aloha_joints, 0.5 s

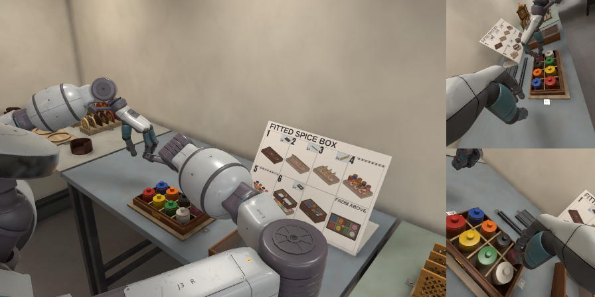R joints 128 11 -87 106 59 -76 66, 658 256 876, 0 0 -100, 84 55 0, 3, tips 22 45 153, 34 66 154, 9 69 154. L joints -13 82 68 110 109 -75 -29, 576 537 945, 0 0 -100, -74 67 0, 25, tips 21 -35 153, 30 -80 155, 6 -80 155. Torso joints 254. Base. Camera 238 -608 1511, 47 77 -43, 86 -51 1
[-0.228, 1.433, 1.186, 1.914, 1.895, -1.312, -0.504, 0.21, 0.021, -0.035, 0.153, 0.030, -0.080, 0.155, 0.006, -0.080, 0.155, 2.242, 0.191, -1.514, 1.857, 1.023, -1.329, 1.148, 0.02, 0.022, 0.045, 0.153, 0.034, 0.066, 0.154, 0.009, 0.069, 0.154, 0.254, 0.000, 0.000, 0.000]

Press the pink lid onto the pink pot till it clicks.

[-0.227, 1.433, 1.187, 1.915, 1.895, -1.314, -0.503, 0.21, 0.022, -0.035, 0.153, 0.030, -0.081, 0.155, 0.006, -0.080, 0.155, 2.244, 0.191, -1.511, 1.858, 1.030, -1.336, 1.144, 0.04, 0.022, 0.044, 0.153, 0.033, 0.068, 0.154, 0.009, 0.070, 0.154, 0.254, 0.000, 0.000, 0.000]
